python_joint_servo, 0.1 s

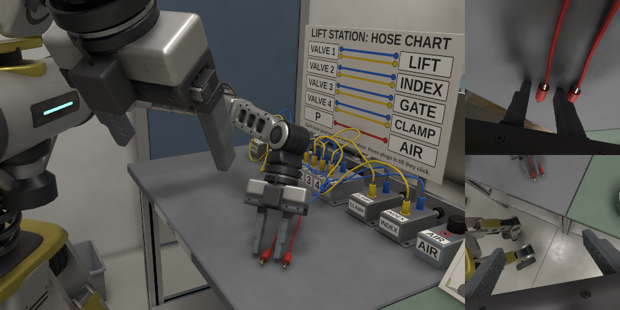R joints 134 69 -100 111 133 -85 -24, 358 -206 317, 10 51 -85, 96 -28 -5, 100. L joints 67 47 -78 101 98 -71 -55, 420 112 16, -12 -47 -87, 97 -23 0, 30. Torso joints 388. Base. Camera 482 -550 431, -18 93 -33, 98 19 0
right.servo_j([2.338, 1.196, -1.751, 1.945, 2.325, -1.483, -0.412])
right.gripper.move(0.100)
left.servo_j([1.178, 0.820, -1.359, 1.757, 1.710, -1.237, -0.965])
left.gripper.move(0.030)
torso.move(0.388)
base.move(0.000, 0.000, 0.000)

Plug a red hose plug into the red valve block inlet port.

left.servo_j([1.178, 0.823, -1.359, 1.764, 1.701, -1.232, -0.962])
left.gripper.move(0.000)
